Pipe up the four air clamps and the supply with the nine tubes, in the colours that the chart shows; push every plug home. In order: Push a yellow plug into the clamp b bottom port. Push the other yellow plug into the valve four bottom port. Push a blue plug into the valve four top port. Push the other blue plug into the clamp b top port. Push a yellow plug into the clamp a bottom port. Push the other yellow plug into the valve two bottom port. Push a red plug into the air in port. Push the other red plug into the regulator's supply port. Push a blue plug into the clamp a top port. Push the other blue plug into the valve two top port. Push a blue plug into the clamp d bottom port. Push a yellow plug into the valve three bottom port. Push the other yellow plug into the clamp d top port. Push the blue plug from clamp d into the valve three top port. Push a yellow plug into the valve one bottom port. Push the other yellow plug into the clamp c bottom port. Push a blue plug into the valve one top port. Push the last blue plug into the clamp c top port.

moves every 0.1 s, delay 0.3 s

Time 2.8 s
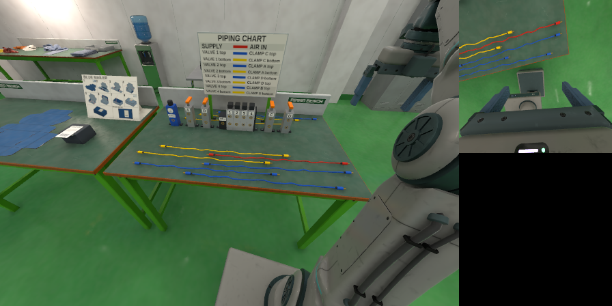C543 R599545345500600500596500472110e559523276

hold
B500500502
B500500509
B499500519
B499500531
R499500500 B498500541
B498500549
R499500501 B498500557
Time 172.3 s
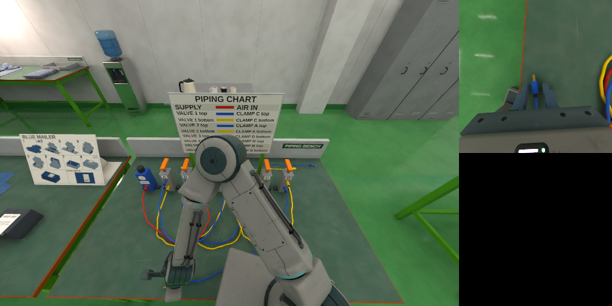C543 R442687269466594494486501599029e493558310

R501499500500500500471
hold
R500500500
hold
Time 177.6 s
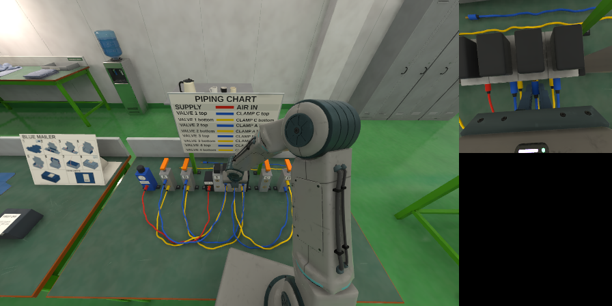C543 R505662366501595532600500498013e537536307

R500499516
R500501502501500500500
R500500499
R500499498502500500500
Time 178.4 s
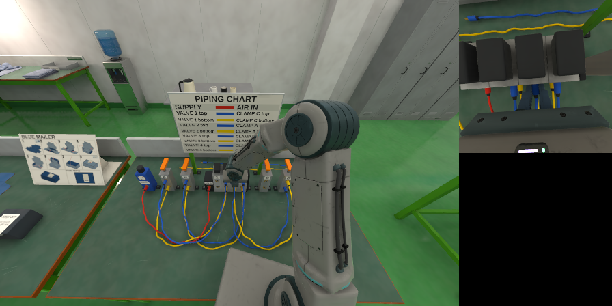C543 R505662367501595533600500498013e537536306

R500497499
R500491496
R501485491
R507476481500501500500
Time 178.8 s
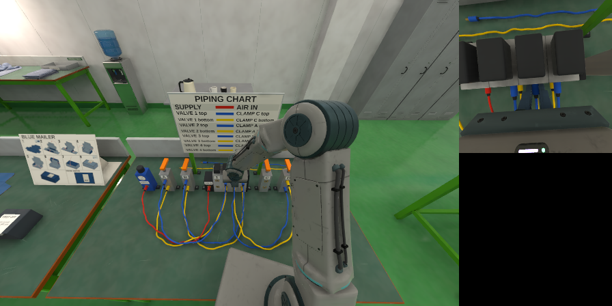C543 R505662367501594533600500498032e536536306

R514471471500503500500
R526473462500506500500
R537479459500508500500
R549485468501512500500
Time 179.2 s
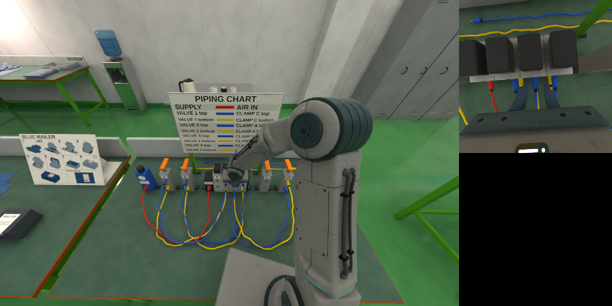C543 R506655362501594534600500497032e539530296

R557487481501515500500
R564490498501519499500
R568491509500520499500
R570492514500521499500
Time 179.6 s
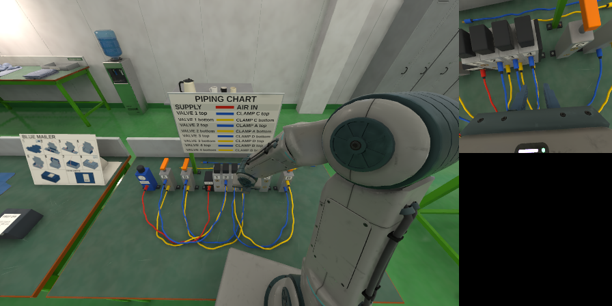C543 R522647348505594535599500484032e543522278

R571492515501521499500
R570492514501522499500
R570491514501521499500
R570491515501521499500
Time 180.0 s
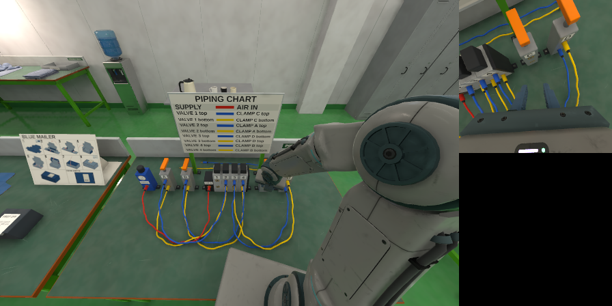C543 R549643351515593532591500458032e548522275

R570491515501521498500e521506512
R570492515501522498500
R568493516501521498500
R558498523501520498500
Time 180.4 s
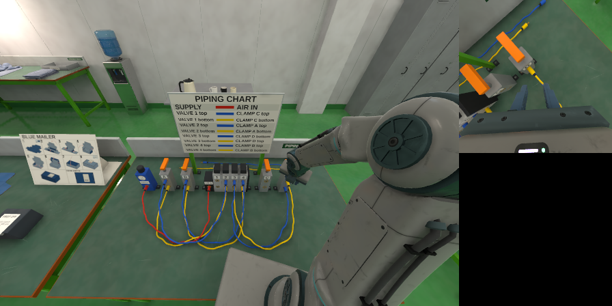C543 R577640356525593527574500433032e555524279

R544505533501519498500
R527516546501518499500
R514524556501516499500
R506528562501515498500
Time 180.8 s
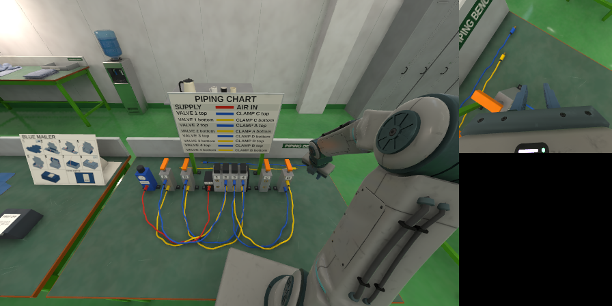C543 R602638364533592520552499415032e564529290

R503529564501515498500
R503529564501516498500e503555557
R503530562500515499500
R500532556500514499500
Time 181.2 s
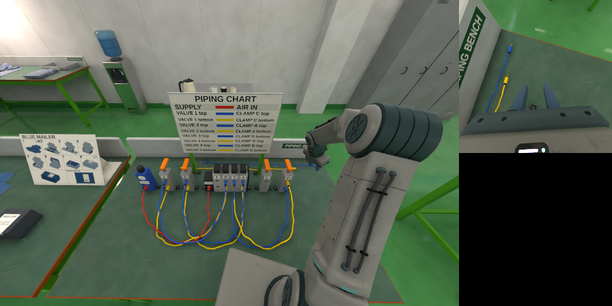C543 R608647385538592512532499405032e567545312

R495533547501512499500
R487535530501508499500
R482535515501504499500
R482530504
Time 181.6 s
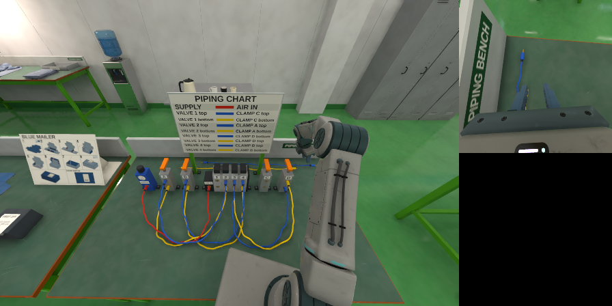C543 R610659408541591503511499401032e567569331

R486521501
R493511500
R497504500500500500500
hold
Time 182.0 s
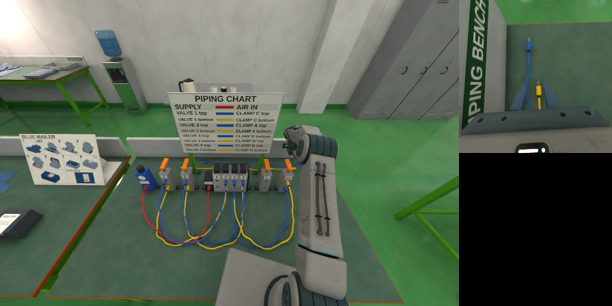C543 R604671414542591501505499400032e564578337

hold
hold
R500509498500501500497
R499520496500502500494
R499529495500502500500
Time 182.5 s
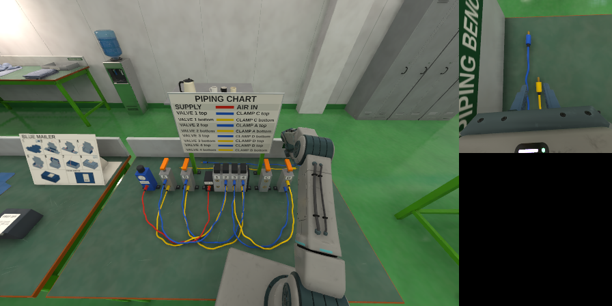C543 R603673414542591502505499400032e563579337

R499528496501502500500
R500521497
R501513498
R501507500
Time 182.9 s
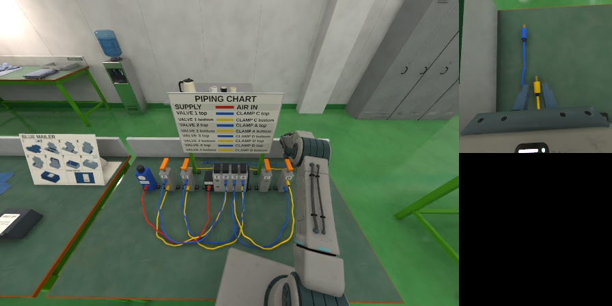C543 R603682413542591501503500400026e563583339

R501505500
hold
hold
R501504500500500500474
